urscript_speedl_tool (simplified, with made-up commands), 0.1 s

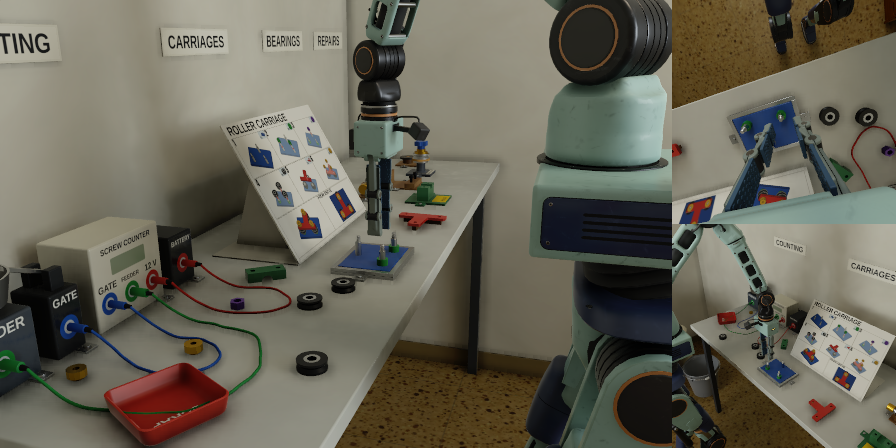R 70 306 1078, 0 100 0, -40 0 -92, 34. Base. Camera 1206, -1 28 96, 100 3 0

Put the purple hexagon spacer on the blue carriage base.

speedl(in_tool([0.004, 0.002, -0.004, 0.00, 0.00, 0.00]), a=5)
rq_move(192)
set_base([0.000, 0.000, 0.00])
